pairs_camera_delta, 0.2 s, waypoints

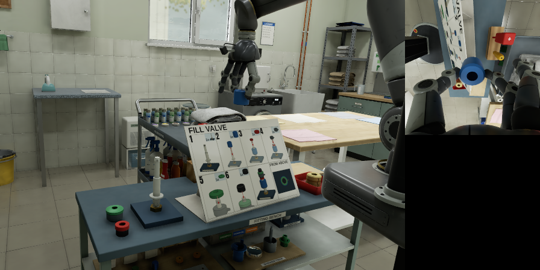R 140 -154 1144, -5 97 24, -46 -24 86, 49, tips 0 -38 176, 30 95 176, 0 35 178, -30 98 175. Camera 1259, 5 -97 -23

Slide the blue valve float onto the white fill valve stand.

position x=-39 y=+6 z=-35 rotation rx=+0.5 ry=-8.8 rz=-2.1 grip=-15 thumb thumb_x=+0 thumb_y=+10 thumb_z=-2 index index_x=+0 index_y=+0 index_z=+0 middle middle_x=+0 middle_y=-15 middle_z=-4 ring ring_x=+0 ring_y=+0 ring_z=+0
